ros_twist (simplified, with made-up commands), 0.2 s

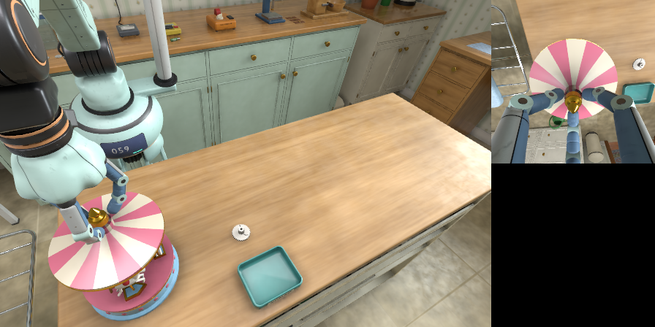R 560 -34 214, 0 0 -100, 59 81 0, 32, tips 0 -24 146, 21 12 146, -21 12 147. Base. Camera 842 59 548, -62 33 -71, 45 89 3

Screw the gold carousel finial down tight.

twist: {linear: {x: 0.000, y: 0.000, z: 0.000}, angular: {x: 0.00, y: 0.00, z: 2.08}}
gripper: {position: 0.032}
thumb: {thumb_x: 0.000, thumb_y: 0.000, thumb_z: 0.000}
index: {index_x: 0.000, index_y: 0.000, index_z: 0.000}
middle: {middle_x: 0.000, middle_y: 0.000, middle_z: 0.000}
cmd_vel: {linear: {x: 0.000, y: 0.000}, angular: {z: 0.00}}
